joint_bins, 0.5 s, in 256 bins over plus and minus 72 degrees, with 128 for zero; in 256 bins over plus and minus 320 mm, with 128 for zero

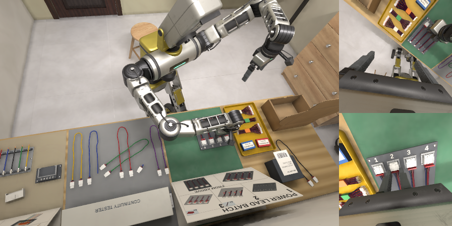R joints 86 7 -88 75 85 -91 93, 474 23 34, 1 0 -100, -42 -91 0, 21. L joints -26 136 57 100 -47 99 -134, 368 226 305, 0 0 -100, 0 -100 0, 110. Torso joints 305. Base. Camera 544 -452 914, -33 34 -88, 60 79 8

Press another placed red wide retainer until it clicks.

129 128 128 127 128 127 126 79 128 128 128 128 128 128 128 255 128 128 128 128
